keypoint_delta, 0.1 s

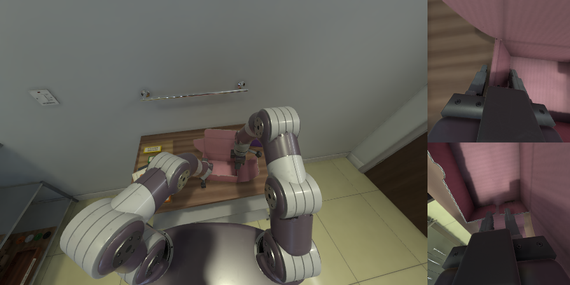R 132 681 449, 0 100 3, 9 -3 100, 27. L -57 725 477, -5 77 64, 98 15 -11, 50. Base. Head 0 48. Camera 754, 0 74 67, 100 0 0

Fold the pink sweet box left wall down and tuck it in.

R501509499499499490500502499 L504513498497496505497495502 B500500500
